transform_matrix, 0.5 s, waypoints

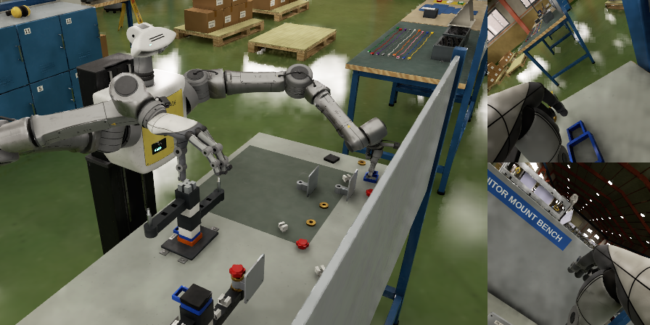R 585 -408 435, 45 -6 -89, 89 1 45, 104, tips 9 -10 133, 25 112 135, 6 113 135, -11 113 131. L 741 489 46, 0 1 -100, 16 -99 -1, 60, tips 10 1 134, 16 -103 136, 7 -47 80, -11 -44 72. Base. Camera 1092 -1092 940, -44 75 -50, 86 52 1
right matrix: 0.018 0.894 0.447 0.585 0.998 0.008 -0.057 -0.408 -0.055 0.448 -0.893 0.435; gripper: 0.104; thumb: 0.009 -0.010 0.133; index: 0.025 0.112 0.135; middle: 0.006 0.113 0.135; ring: -0.011 0.113 0.131
left matrix: 0.987 0.162 -0.003 0.741 0.162 -0.987 0.011 0.489 -0.002 -0.011 -1.000 0.046; gripper: 0.060; thumb: 0.010 0.001 0.134; index: 0.016 -0.103 0.136; middle: 0.007 -0.047 0.080; ring: -0.011 -0.044 0.072
base: 0.000 0.000 0.000

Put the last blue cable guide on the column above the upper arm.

right matrix: 0.018 0.895 0.446 0.586 0.998 0.008 -0.057 -0.408 -0.054 0.447 -0.893 0.435; middle: 0.007 0.113 0.135
left matrix: 0.986 0.169 -0.003 0.743 0.170 -0.985 0.011 0.487 -0.001 -0.012 -1.000 0.018; index: 0.016 -0.104 0.135; ring: -0.011 -0.043 0.071
